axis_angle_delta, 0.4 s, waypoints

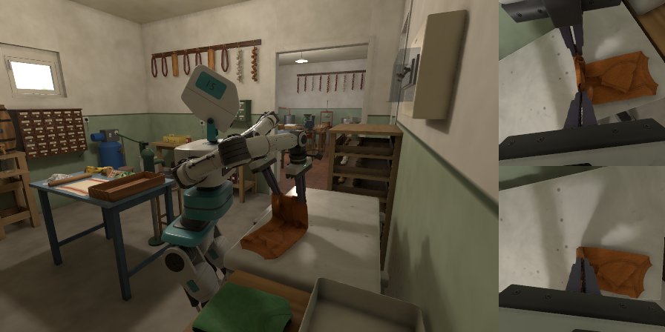R 490 -105 1009, 11 15 -98, -45 -88 -18, 5. L 377 -46 1013, 44 -4 -90, -45 -88 -18, 4. Base. Camera 495 -1079 1388, -22 95 -24, 97 23 -1

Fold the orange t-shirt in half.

right position: 0.7 3.4 0.0; rotation: -0.01 0.00 1.00 4.4; gripper: 0.7
left position: 0.3 2.6 0.0; rotation: -0.01 0.00 1.00 3.8; gripper: 0.6
base: 0.0 0.0 -4.0
